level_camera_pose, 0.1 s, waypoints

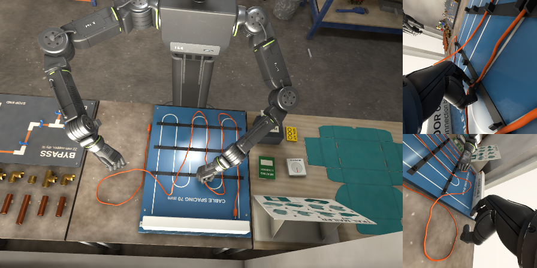R -241 974 354, -8 97 -23, 94 0 -34, 12, tips 14 22 91, 15 57 91, 5 36 63, -8 34 55, -18 33 50. L 106 1116 348, -2 90 -43, 100 1 -3, 0, tips 15 -30 90, 16 -44 92, 6 -37 54, -8 -36 48, -18 -35 44. Base. Camera 1137, 8 89 46, 100 -9 0
R440744339492597477594500466012t500500500i500500500m500500500r500500500l500500500 L526779337498590457600501497000t500500500i500500500m500500500r500500500l500500500 B500500500

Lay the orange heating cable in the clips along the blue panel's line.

R440744339491597477594501466012i499500501m500500499 L526780337498590457600501497000t501491496i502507495m500500499l501501500
